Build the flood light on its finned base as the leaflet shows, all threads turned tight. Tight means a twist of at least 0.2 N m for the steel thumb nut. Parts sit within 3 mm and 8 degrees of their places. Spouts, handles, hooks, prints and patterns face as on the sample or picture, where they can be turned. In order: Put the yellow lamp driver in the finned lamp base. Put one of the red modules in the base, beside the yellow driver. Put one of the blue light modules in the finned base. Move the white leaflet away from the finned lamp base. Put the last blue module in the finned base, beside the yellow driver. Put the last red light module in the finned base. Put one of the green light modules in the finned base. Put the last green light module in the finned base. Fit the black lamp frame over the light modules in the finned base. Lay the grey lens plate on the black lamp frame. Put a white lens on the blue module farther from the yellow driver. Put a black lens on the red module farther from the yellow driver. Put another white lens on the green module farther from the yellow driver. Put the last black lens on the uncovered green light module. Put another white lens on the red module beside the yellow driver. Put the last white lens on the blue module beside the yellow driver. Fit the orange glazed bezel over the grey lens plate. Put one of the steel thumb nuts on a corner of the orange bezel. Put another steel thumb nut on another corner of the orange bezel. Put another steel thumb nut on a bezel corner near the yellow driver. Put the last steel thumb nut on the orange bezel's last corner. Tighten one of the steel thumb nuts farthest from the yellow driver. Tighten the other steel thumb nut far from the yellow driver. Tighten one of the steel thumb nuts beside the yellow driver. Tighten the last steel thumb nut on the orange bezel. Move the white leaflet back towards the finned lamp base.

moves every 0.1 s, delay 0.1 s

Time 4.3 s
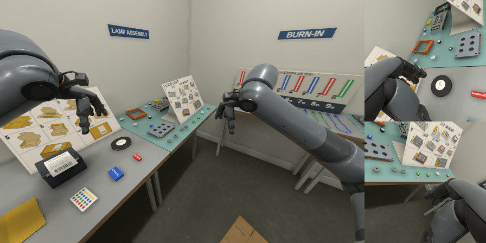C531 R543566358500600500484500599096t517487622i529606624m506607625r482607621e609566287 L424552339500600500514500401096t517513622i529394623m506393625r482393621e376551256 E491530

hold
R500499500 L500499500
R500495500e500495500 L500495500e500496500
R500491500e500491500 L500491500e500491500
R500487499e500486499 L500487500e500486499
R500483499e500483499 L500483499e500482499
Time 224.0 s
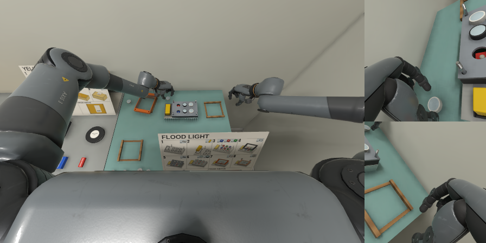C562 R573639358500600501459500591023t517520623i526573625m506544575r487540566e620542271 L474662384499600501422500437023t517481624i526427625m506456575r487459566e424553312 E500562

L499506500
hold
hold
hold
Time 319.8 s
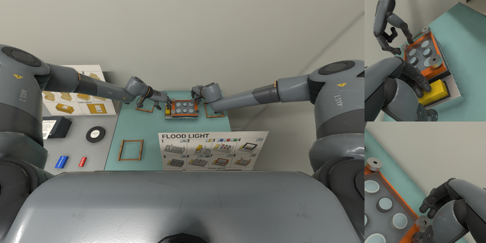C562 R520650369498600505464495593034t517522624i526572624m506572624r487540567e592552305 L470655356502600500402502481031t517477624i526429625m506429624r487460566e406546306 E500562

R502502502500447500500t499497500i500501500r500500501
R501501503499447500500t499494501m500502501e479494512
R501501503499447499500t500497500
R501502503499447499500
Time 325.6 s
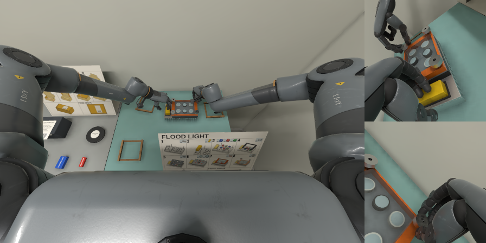C562 R521651369500600505474496596014t515531623i525565625m506556623r486543557e590552305 L470656355502600500402502481030t517477624i526430624m506430625r487460566e405546305 E500562

R499501502500500500500
hold
hold
hold
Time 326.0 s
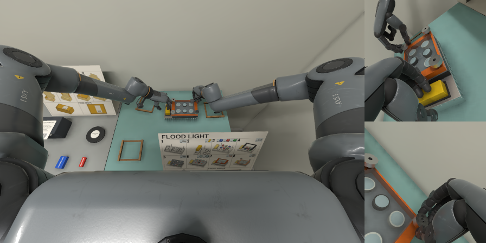C562 R521651369500600505473496596013t515531623i525565625m506556623r486543557e591552305 L470656355502600500402502481031t517477624i526430625m506430625r487460566e406546305 E500562

R499501502500500500500
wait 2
Lm500499500
Rt511528489i498481493m500494497
R498501501t505513497i499491498m500497499
R497501501500502501500t500499500i500501500m500501500 Li501493501
R496501501
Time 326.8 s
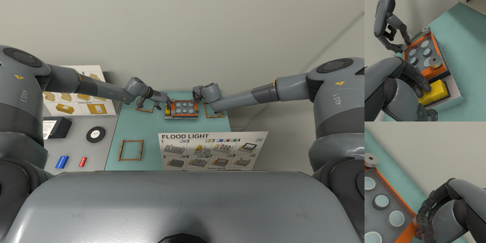C562 R521651369500600505473495596014t516531623i525565625m506556623r486543557e591552305 L470656355502600500402502481031t517477624i526429625m506429624r487460566e406546305 E500562

R497501501499501501500t500499500i500502500m500502500
Rt501499500i500502500m500502500
Rt501498500i500503500m500503500
R497501501
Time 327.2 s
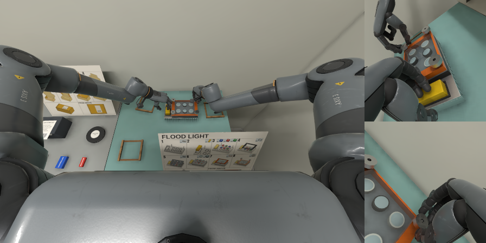C562 R521651369500600505475495597019t515528624i525568625m506559623r486543557e591553305 L470656355502600500402502481031t517477624i526429624m506429624r487460566e406546305 E500562

Ri500500499
Rt502499499i500498500 Lm500500501
Li501493502
hold
hold
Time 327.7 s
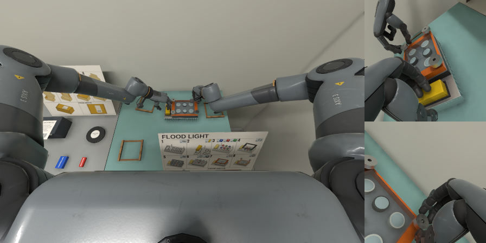C562 R521651369500600505475495597023t515525623i525568625m506561623r486543557e591553305 L470656355502600500402502481031t517477624i526429624m506429624r487460566e406546305 E500562

Rt503499500i500502500m500504500r500500501
Rt503495500i501505499m500512500r500499505
R498501501t501495501m500514500
Rt500497501r500499505
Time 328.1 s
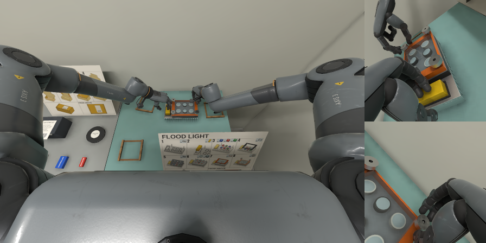C562 R520651369499600505475495597030t517523623i526570625m506568623r487542559e591553305 L470656355502600500402502481031t517477624i526429625m506429625r487460566e406546305 E500562

Ri500501500m500502501r500499505
R501497502m500498501 Li501494501
R501490501r500499503
R500484492499496500500r500499502 Lm500501500
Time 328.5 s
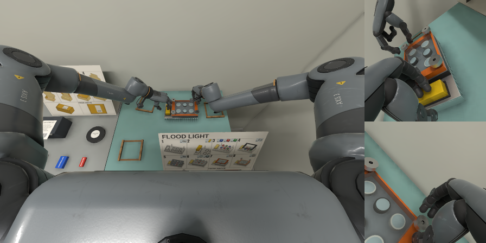C562 R520649369499600505475495597035t517521624i526572624m506573624r487541565e591552305 L470656355502600500402502481031t517477624i526429625m506429625r487460566e406546305 E500562

R499481478498491499500
R499486465498488499500e516481491
R498495457497486499500
R498501462497488499500
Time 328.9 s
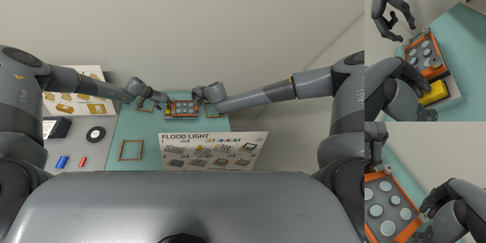C562 R520642357500600503462497592035t517521624i526572624m506572625r487540567e596544302 L470655356502600500402502481031t517477624i526429625m506430625r487460566e406546305 E500562

R499502472497491500500
R499502485498495500500
R500502496499498500500
hold
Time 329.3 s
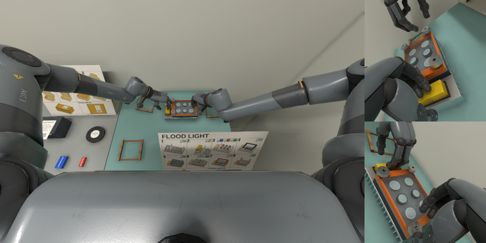C562 R519642346500600500451500587035t517521624i526572624m506572625r487540567e601543299 L470655356502600500402502481031t517477624i526429625m506430625r487460566e406546305 E500562

hold
R500510503
R501518504
R501518503
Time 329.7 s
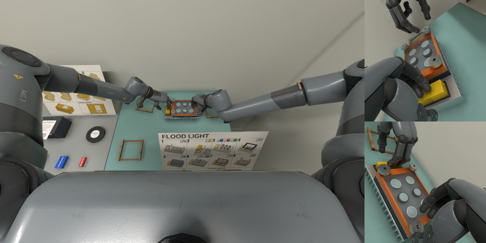C562 R520644346500600500451500587035t517521624i526572624m506572625r487540567e601544299 L470655356502600500402502481031t517477624i526429625m506430625r487460566e406546305 E500562

R500514503500501500500e497508502
R499511502
R499509502 Lm500499500
R500506501
